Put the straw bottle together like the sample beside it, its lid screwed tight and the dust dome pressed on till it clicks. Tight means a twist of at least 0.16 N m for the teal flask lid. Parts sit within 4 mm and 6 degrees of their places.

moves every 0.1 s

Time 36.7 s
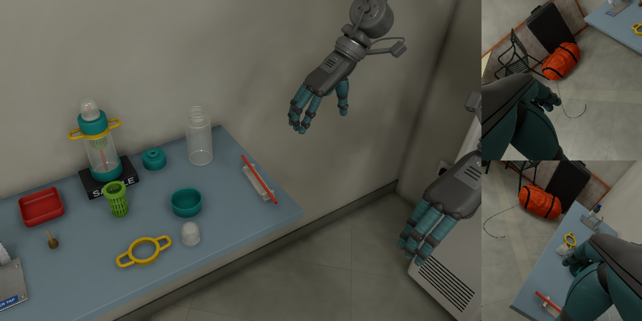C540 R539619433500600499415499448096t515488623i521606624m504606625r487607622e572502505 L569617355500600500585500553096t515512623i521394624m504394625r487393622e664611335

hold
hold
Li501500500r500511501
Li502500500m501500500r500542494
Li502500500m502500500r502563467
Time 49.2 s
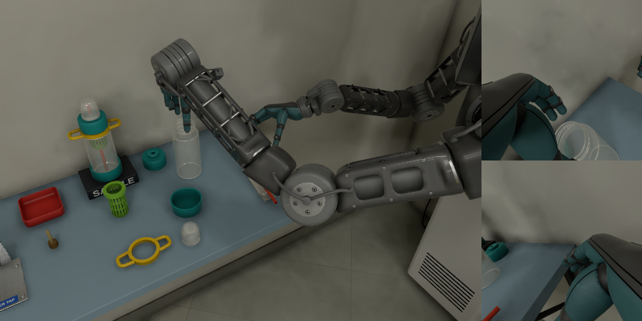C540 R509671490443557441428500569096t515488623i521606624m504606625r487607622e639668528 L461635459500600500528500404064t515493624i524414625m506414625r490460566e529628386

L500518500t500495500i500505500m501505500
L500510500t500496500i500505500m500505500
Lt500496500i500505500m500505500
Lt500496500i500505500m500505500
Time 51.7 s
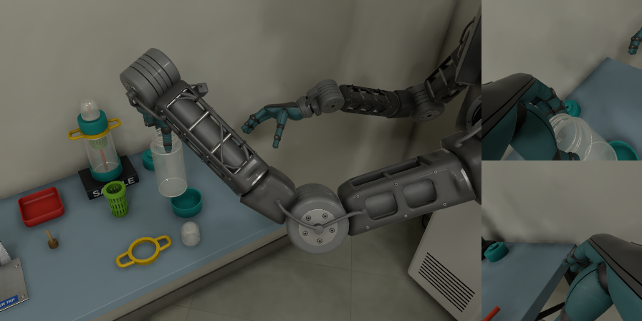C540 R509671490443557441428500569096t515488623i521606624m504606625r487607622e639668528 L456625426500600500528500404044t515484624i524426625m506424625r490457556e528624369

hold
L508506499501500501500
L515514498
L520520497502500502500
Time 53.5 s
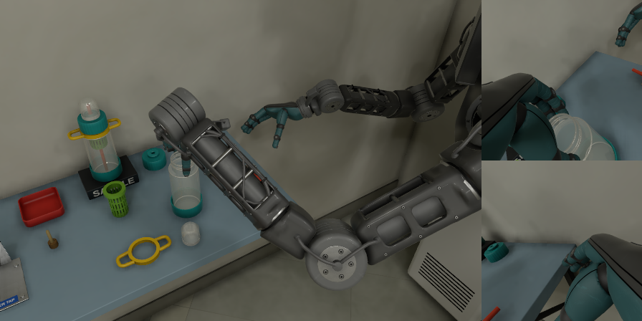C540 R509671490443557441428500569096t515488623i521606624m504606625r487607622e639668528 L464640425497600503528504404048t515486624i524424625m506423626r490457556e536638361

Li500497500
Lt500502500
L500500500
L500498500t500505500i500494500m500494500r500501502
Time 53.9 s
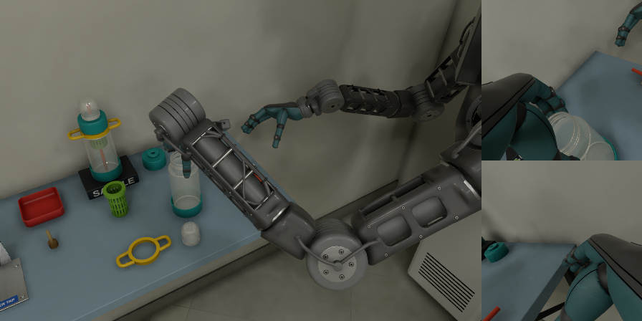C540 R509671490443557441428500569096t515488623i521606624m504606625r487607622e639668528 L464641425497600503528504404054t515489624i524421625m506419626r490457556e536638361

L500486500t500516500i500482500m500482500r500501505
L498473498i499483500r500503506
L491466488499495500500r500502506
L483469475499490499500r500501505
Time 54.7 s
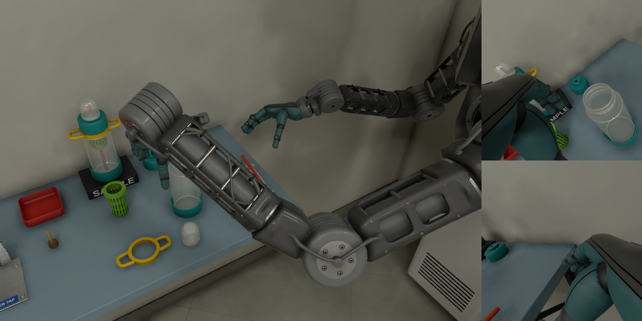C540 R509671490443557441428500569096t515488623i521606624m504606625r487607622e639668528 L452632406499600501545502411088t515505624i524402625m506402626r490460566e533630357

L479541468499494500500
L482545473499494500500
L486548478500495500500
L489547483500496500500
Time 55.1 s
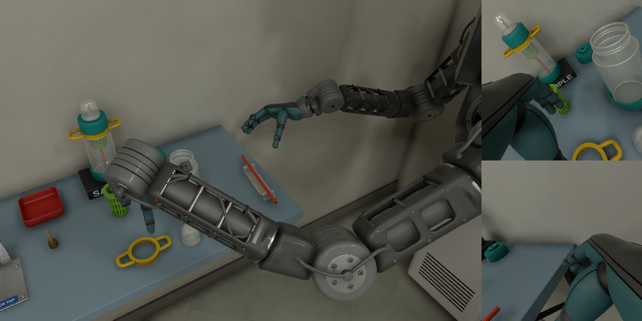C540 R509671490443557441428500569096t515488623i521606624m504606625r487607622e639668528 L445651394500600501552501415088t515505624i524402625m506402626r490460566e536634353

L492539489
L495528494499498500500
L498515498
hold
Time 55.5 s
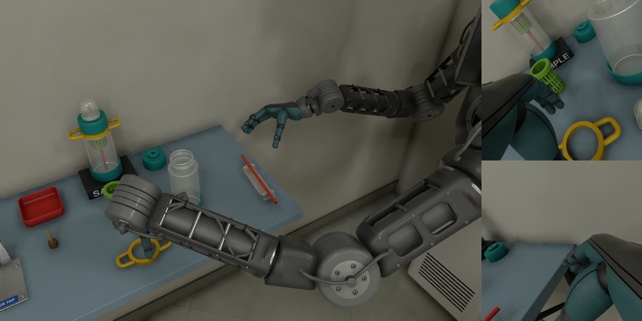C540 R509671490443557441428500569096t515488623i521606624m504606625r487607622e639668528 L443664391500600500555500416088t515505624i524402625m506402626r490460566e538637353

L500500500
hold
L500501500t500494500i500505500m500504500
L501511502
L502522503t500495500i500505500m500504500
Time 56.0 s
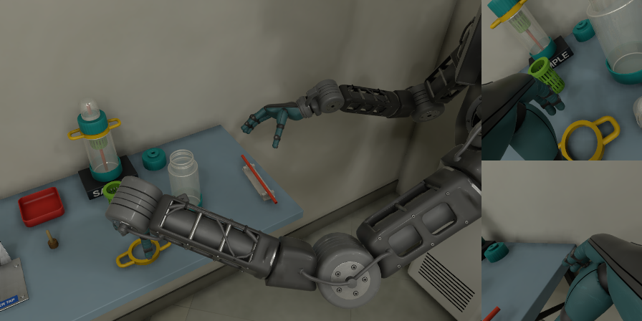C540 R509671490443557441428500569096t515488623i521606624m504606625r487607622e639668528 L443666391500600500555500416080t515501624i523406625m506405626r490460566e539637353

L502526502t500495500i500505500m500505500
L501523501t500495500i500505500
L500513501t500495500i500505500m500505500
L499505500t500495500i500505500m500505500
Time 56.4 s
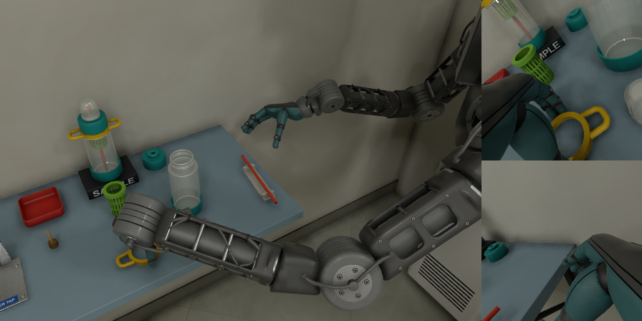C540 R509671490443557441428500569096t515488623i521606624m504606625r487607622e639668528 L443675392500600500555500416069t515495624i523412625m506410625r490460566e540640354

Lt500495500i500505500m500505500
Lt499500500i501500500m500505500
L501501500500500500500m500505500
Lm500505500
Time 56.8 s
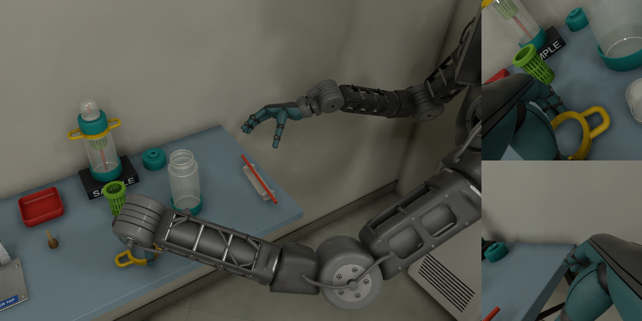C540 R509671490443557441428500569096t515488623i521606624m504606625r487607622e639668528 L443675392500600500555500416065t515494624i524414625m506415625r490460566e540640354

Lt501495500i499502500m500501500
Lt501485500i499506500m500504499r500499498
Lt501477498i499510499m500508498r500500497
Lt501477497i499511499m500511498r500500497
L500499500i499513499m500512498r500500497
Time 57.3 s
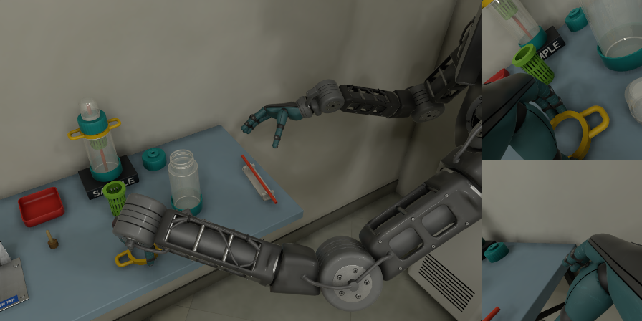C540 R509671490443557441428500569096t515488623i521606624m504606625r487607622e639668528 L443675392500600500555500416061t515491624i524415625m506415625r490460563e540640354

L500490500m500513498r500500497
L501477500r500500497
L501462501r500499497
L501453503
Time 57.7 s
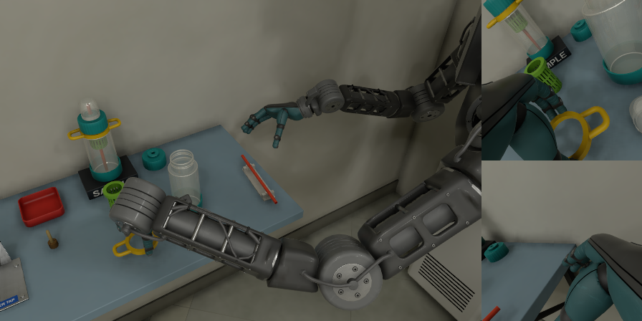C540 R509671490443557441428500569096t515488623i521606624m504606625r487607622e639668528 L444663392500600500555500416061t515492624i524416625m507416625r490459559e539638353

L503448506
L505447508t501477497i499511499m499511498r500499498
L507448512
L510450516500501500500
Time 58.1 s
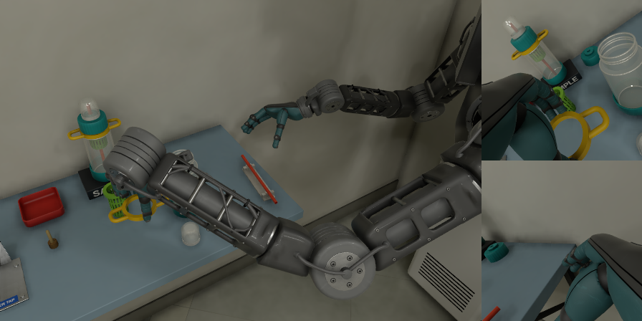C540 R509671490443557441428500569096t515488623i521606624m504606625r487607622e639668528 L445644395500600500555500416061t515491624i524416625m506415625r490458557e535631353

L514455523t502477498r500499499
L517460529500501499500
L522470536500501499500
L525480541
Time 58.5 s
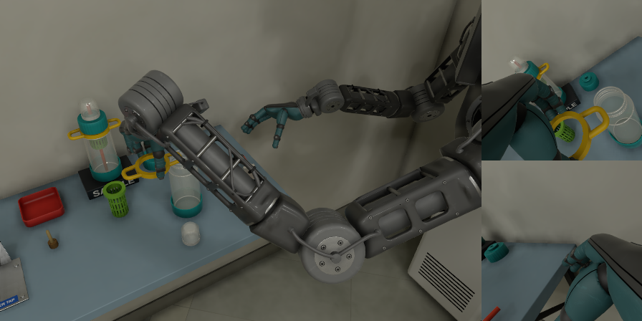C540 R509671490443557441428500569096t515488623i521606624m504606625r487607622e639668528 L454625410500600500553500415061t515491624i524416625m506416625r490457556e531627358

L526495543500501500500
L524506540
L518512530501501500500
L511512520
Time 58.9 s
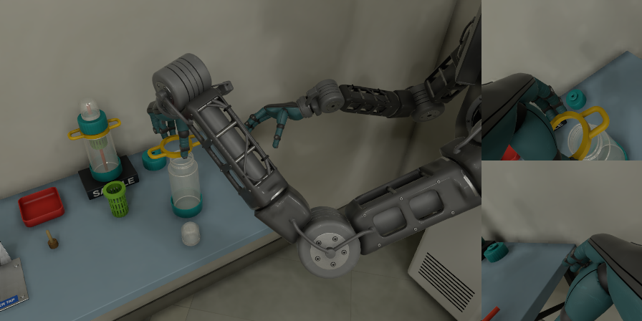C540 R509671490443557441428500569096t515488623i521606624m504606625r487607622e639668528 L462628425499600500552500415061t515491624i524416625m506416625r490457556e532632363

L505508509500501499500
L502503503
hold
hold
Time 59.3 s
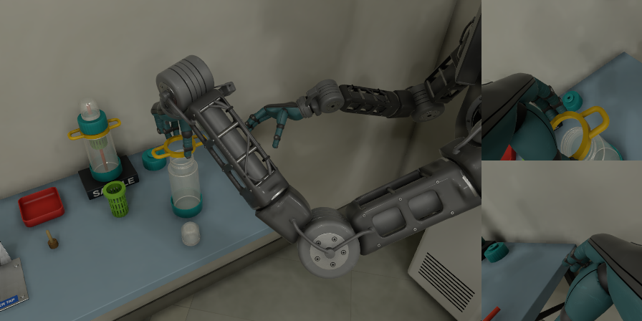C540 R509671490443557441428500569096t515488623i521606624m504606625r487607622e639668528 L463629426500600500552500414061t515491624i524416625m506416625r490457556e533633364

L498504500499500497500
L496508500497500494500
L495510500496500493500
L495510500496500493500t500477497m501511498
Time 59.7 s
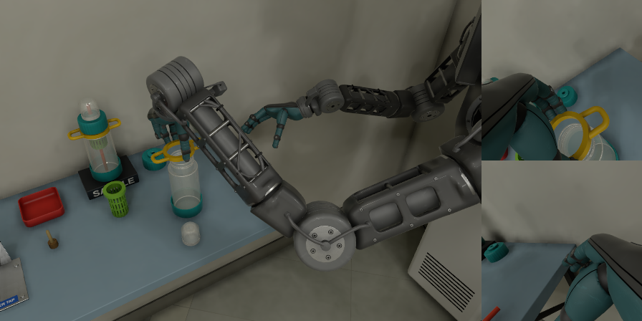C540 R509671490443557441428500569096t515488623i521606624m504606625r487607622e639668528 L462632426509600496551492414061t515491624i524416625m506416625r490457556e531631366

L497510500496499492500
L498508500497499492500
L502505499498500496500
L505503498500500501500
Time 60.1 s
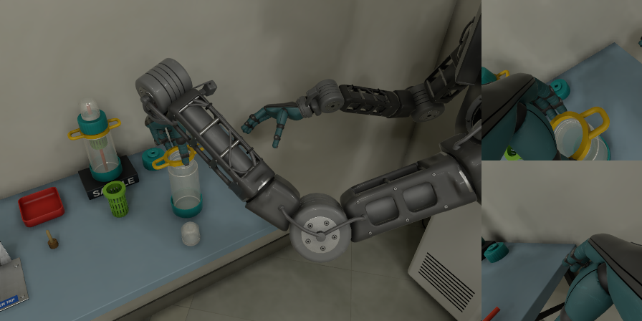C540 R509671490443557441428500569096t515488623i521606624m504606625r487607622e639668528 L462635426517598492550485415061t514491624i524416625m507415625r490457556e530629368

L506505498503500507500
L505507498506500512500
L502511499506501511500t503477497
L500514500504501508500
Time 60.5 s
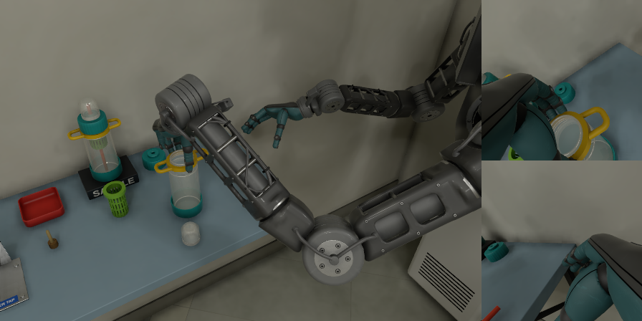C540 R509671490443557441428500569096t515488623i521606624m504606625r487607622e639668528 L463639425503600499552498414061t514491624i524416625m507415625r490457556e535636362

L499512501
L499509501
L499505500
hold
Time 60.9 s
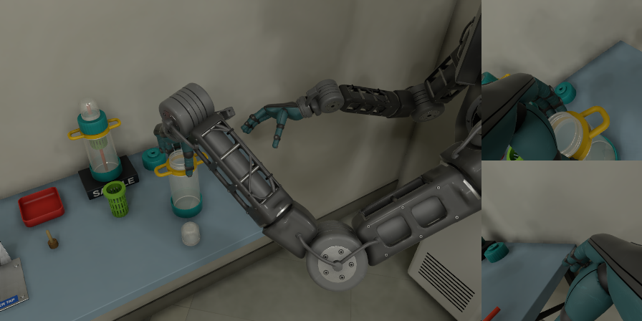C540 R509671490443557441428500569096t515488623i521606624m504606625r487607622e639668528 L463641426500600500552500414061t515492624i524416625m507416625r490457556e537639361

hold
L501503500
L500500500500500500500
hold
L501501500
hold
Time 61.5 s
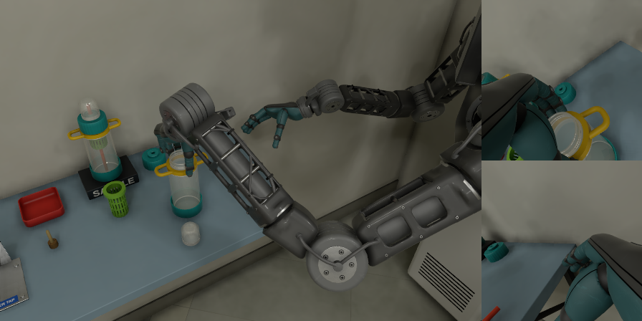C540 R509671490443557441428500569096t515488623i521606624m504606625r487607622e639668528 L463641426500600500552500414061t515492624i524416625m507416625r490457556e537639361

hold
R501500500
L500500500
hold
R501500501 L501500500
hold
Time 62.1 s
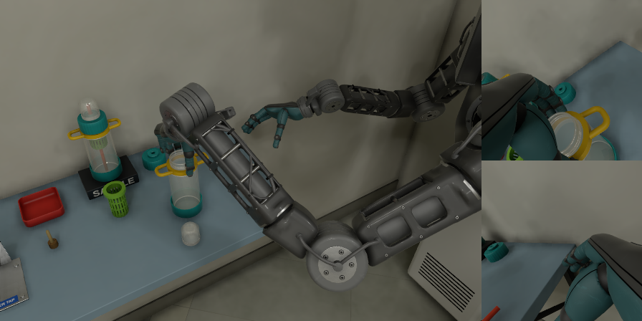C540 R510671491443557441428500569096t515488623i521606624m504606625r487607622e640668528 L463641426500600500552500414061t515492624i524416625m507416625r490457556e537639361

Lt501480498i499509500m499509499
Lt500492500i499504500m500504500
Lt500501500i500499500m500499500
Lt500503500i500498500m501497500
Lt500504500i500495500m500495500
hold
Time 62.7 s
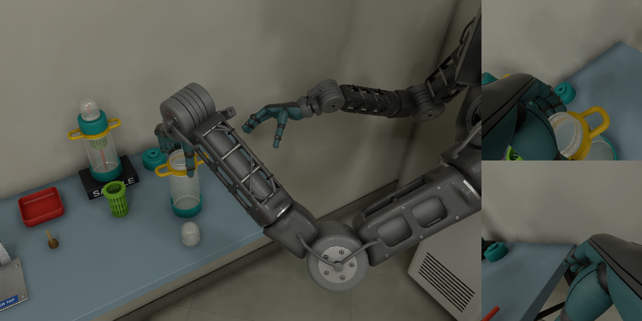C540 R510671491443557441428500569096t515488623i521606624m504606625r487607622e640668528 L463641426500600500552500414067t515495624i524413625m507412625r490457556e537639361

Lt500504500i500496500r500501502
L499491500t500507500i500493500m500494500r500501505
L499480500500499500500t500501500i500499500m500499500r500503506
R499500500 L497472499500495500500t500498500r500502506
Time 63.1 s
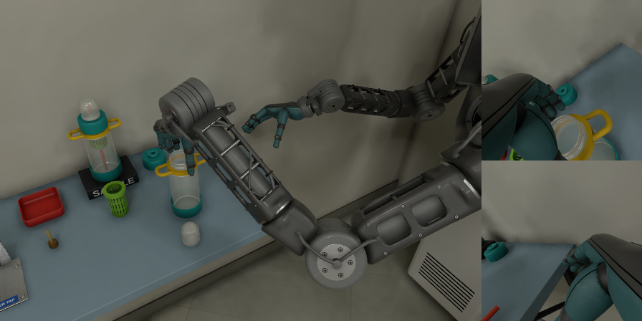C540 R510671491443557441428500569096t515488623i521606624m504606625r487607622e640668528 L463637426500600500552500415079t515501624i524407625m507407625r490459560e535637362

L494470499500490500500t500496500r500501505
L486475499500486500500
L479483498500483500500i500501500
L471491497500482500500r500500501
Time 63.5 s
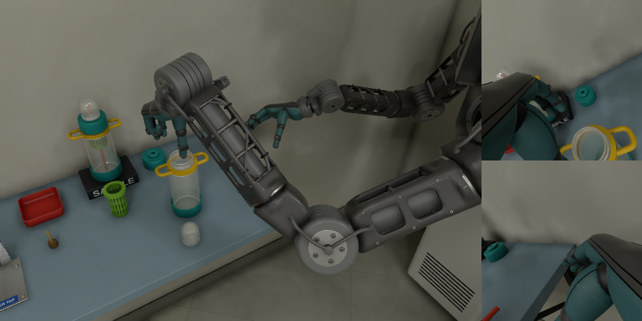C540 R509671491443557441428500569096t515488623i521606624m504606625r487607622e640668528 L457627425501600500567500426073t515497624i524409625m507409625r490460565e531631365

L466497496500482501500
L462503496500482501500
L459509496500482501500
L458517496500482501500
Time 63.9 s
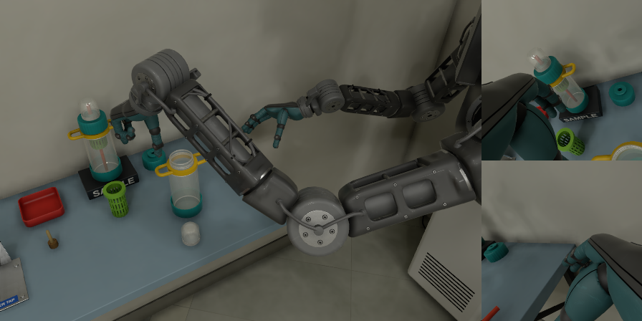C540 R509671491443557441428500569096t515488623i521606624m504606625r487607622e640668528 L442628423501600500584499446073t515497624i524410625m507409625r490460566e528625370

L458524495500482501500
L462531495500483501500
L468534496500484501500
L477531497500488501500
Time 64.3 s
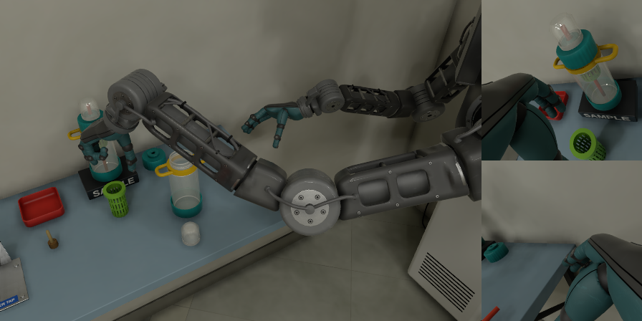C540 R509671491443557441428500569096t515488623i521606624m504606625r487607622e640668528 L426640421501600500595499469073t515497624i524410625m507409625r490460566e526622377

L485525499500492502500
L493515499500495501500
L498507499
hold
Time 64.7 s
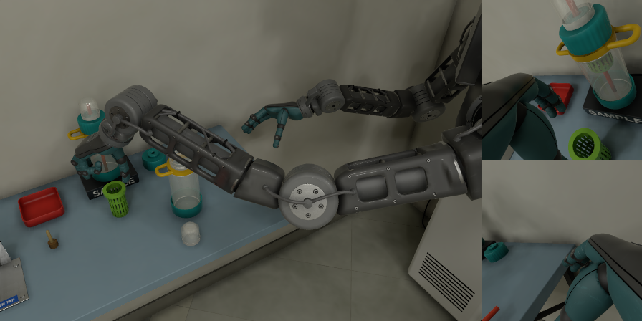C540 R510671491443557441428500569096t515488623i521606624m504606625r487607622e640668528 L422647421501600500597499477073t515497624i524410625m507409625r490460566e526622380

hold
hold
hold
L502511503t500495500i500506500m500505500
L504522505500501501500
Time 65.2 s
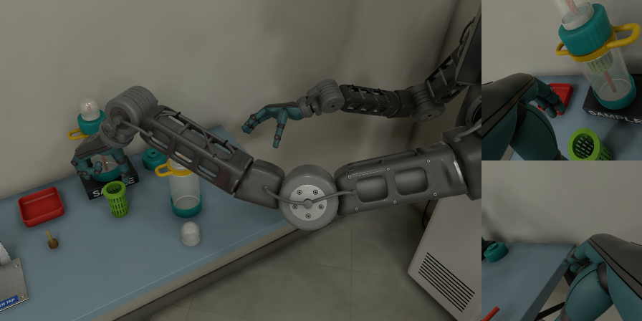C540 R509671491443557441428500569096t515488623i521606624m504606625r487607622e640668528 L423649421500600500597500477070t515496624i524411625m507410625r490460566e526623380

L504527505t500495500i500506500m500505500
L502523502t500495500i500506500m500505500
L501513501t500495500i500505500m500505500
L500504500t500495500i500505500m500505500
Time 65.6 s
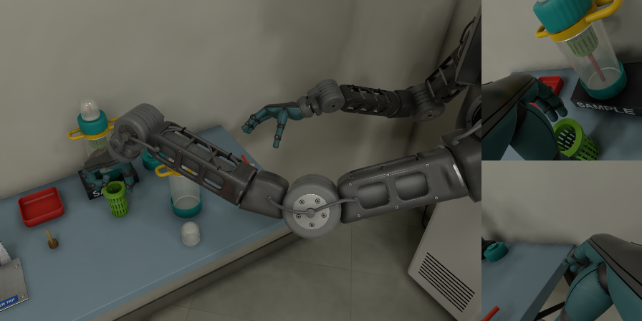C540 R510671491443557441428500569096t515488623i521606624m504606625r487607622e640668528 L424658422500600500597500476058t515490624i524419625m507416625r490460566e528628379

Lt500496500i500505500m500505500
Lt500496500i500505500m500505500
L500500500t500496500i500505500m500505500
Lt500496500i500505500m500505500
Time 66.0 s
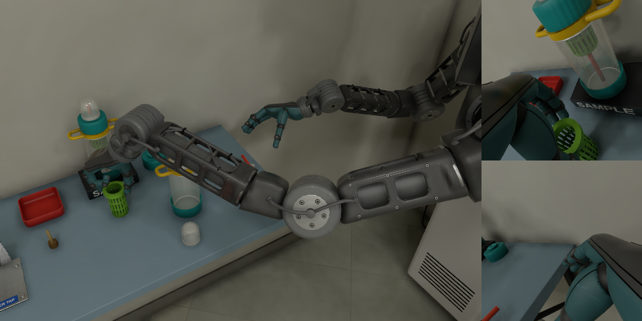C540 R509671491443557441428500569096t515488623i521606624m504606625r487607622e640668528 L424658422499600500597500476046t515485624i524425625m507424625r490460566e528628379

Lt499500500i499500500m499500500
Lt500494499i499502499m500502499
L500501500t501488498i499504499m500504498r500500497
Lt501485498i500507499m500507498
L500500500r500500497
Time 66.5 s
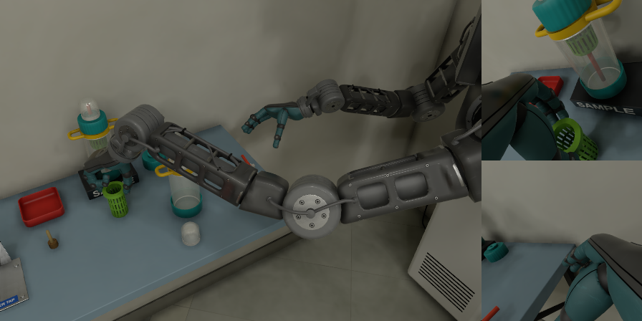C540 R509671491443557441428500569096t515488623i521606624m504606625r487607622e640668528 L424658422499600500597501476044t515484624i524426625m506424625r490460564e528628379

Lt501486498i499508499m500508499r500500497
hold
Lr500500497
hold
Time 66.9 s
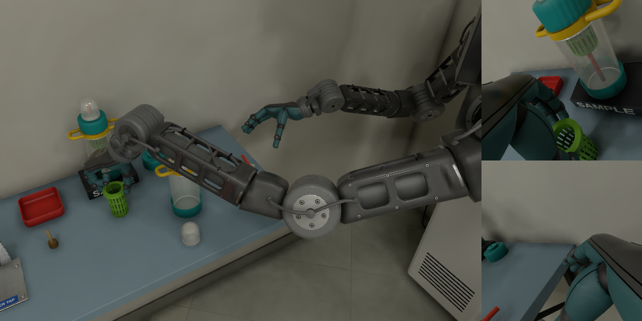C540 R509671491443557441428500569096t515488623i521606624m504606625r487607622e640668528 L424658422499600500597501476043t515484624i524426625m507425625r490460560e528628379

Lr500499497
hold
hold
L501490500r500499498
